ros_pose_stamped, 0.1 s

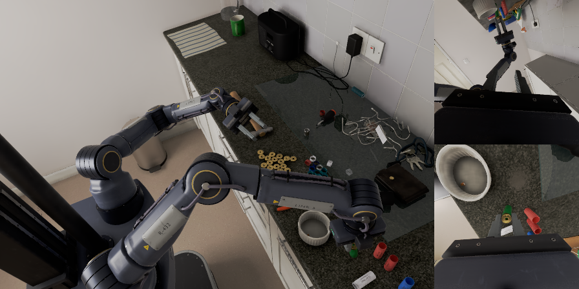R 635 -327 68, 9 -2 -100, 97 -21 9, 21. L 554 37 210, 16 -99 5, 86 17 48, 36. Camera 307 -559 844, 13 68 -72, 92 -35 -17
right_pose: {position: {x: 0.6352, y: -0.3265, z: 0.0680}, orientation: {x: 0.777, y: 0.628, z: 0.031, w: 0.035}}
right_gripper: {position: 0.0210}
left_pose: {position: {x: 0.5545, y: 0.0368, z: 0.2095}, orientation: {x: 0.564, y: 0.398, z: -0.314, w: 0.651}}
left_gripper: {position: 0.0364}

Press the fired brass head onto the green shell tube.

right_pose: {position: {x: 0.6370, y: -0.3272, z: 0.0644}, orientation: {x: 0.777, y: 0.628, z: 0.031, w: 0.035}}
right_gripper: {position: 0.0003}
left_pose: {position: {x: 0.5544, y: 0.0367, z: 0.2097}, orientation: {x: 0.565, y: 0.399, z: -0.314, w: 0.651}}
